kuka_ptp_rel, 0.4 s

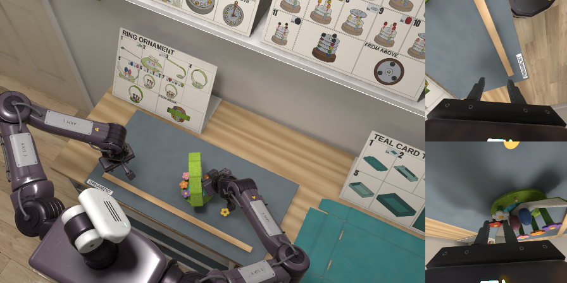R joints 60 39 -86 93 -37 -12 67, 532 -18 845, 30 54 -79, -88 48 0, 29. L joints 117 49 -134 125 -70 -10 -140, 402 272 926, 13 22 -97, -86 50 -1, 50. Torso joints 758. Base. Camera -80 -370 2398, 43 23 -87, 46 -89 -1

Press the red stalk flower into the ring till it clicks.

R: PTP_REL {A1 -6.55, A2 2.32, A3 1.95, A4 10.66, A5 5.32, A6 -25.23, A7 19.66}
R: GRIP(0.3)
